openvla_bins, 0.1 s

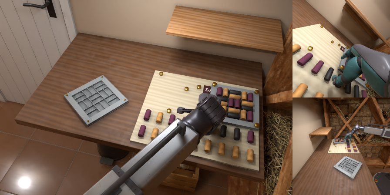R 205 60 984, 3 56 83, 26 -80 54, 39, tips 15 8 122, 15 87 122, 6 36 87, -9 32 78, -18 32 70. Base. Camera 1725, 0 -66 -75

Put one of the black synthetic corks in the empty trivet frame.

127 134 132 128 128 128 105 128 128 128 128 128 128 128 128 128 128 128 128 128 128 128 128 128 128
